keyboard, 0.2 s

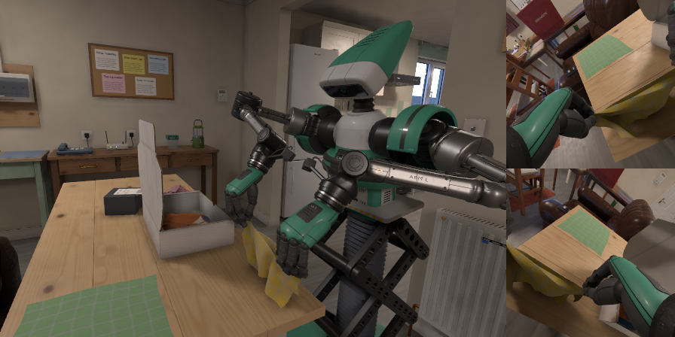R -13 282 674, 10 99 -4, -87 7 -48, 0, tips 14 41 125, 22 50 126, 6 50 125, -13 47 122, -27 49 109. L 89 296 500, 0 99 13, 88 -6 47, 0, tips 16 -48 121, 16 -60 126, 3 -55 124, -12 -51 121, -28 -54 109. Base. Camera 1205, 1 21 98, 100 -3 0

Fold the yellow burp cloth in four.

R> a14 f15 s7 i1 q1 l1 L> a9 f13 s5 i1 l1
